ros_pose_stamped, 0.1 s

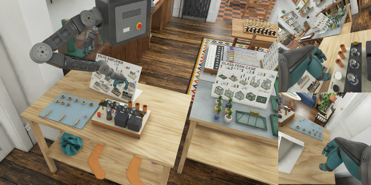R 378 76 1054, 0 -1 -100, -17 99 -1, 34, tips 15 22 125, 24 72 126, 7 71 126, -10 40 66. L -167 159 1043, -2 -1 -100, 29 96 -2, 48, tips 15 -15 124, 24 -78 126, 6 -78 126, -10 -41 66. Base. Camera -1074 827 1936, 57 -53 -63, -66 -75 3
right_pose: {position: {x: 0.3780, y: 0.0763, z: 1.0541}, orientation: {x: 0.086, y: -0.996, z: 0.004, w: 0.000}}
right_gripper: {position: 0.0340}
right_thumb: {thumb_x: 0.0147, thumb_y: 0.0225, thumb_z: 0.1245}
right_index: {index_x: 0.0239, index_y: 0.0716, index_z: 0.1258}
right_middle: {middle_x: 0.0065, middle_y: 0.0714, middle_z: 0.1256}
right_ring: {ring_x: -0.0098, ring_y: 0.0401, ring_z: 0.0655}
left_pose: {position: {x: -0.1667, y: 0.1587, z: 1.0434}, orientation: {x: -0.147, y: -0.989, z: 0.009, w: 0.011}}
left_gripper: {position: 0.0483}
left_thumb: {thumb_x: 0.0153, thumb_y: -0.0150, thumb_z: 0.1241}
left_index: {index_x: 0.0237, index_y: -0.0783, index_z: 0.1256}
left_middle: {middle_x: 0.0062, middle_y: -0.0782, middle_z: 0.1255}
left_ring: {ring_x: -0.0099, ring_y: -0.0407, ring_z: 0.0657}
base: {forward: 0.0000, left: 0.0000, turn_left: 0.000}

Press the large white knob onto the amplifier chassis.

finished: true
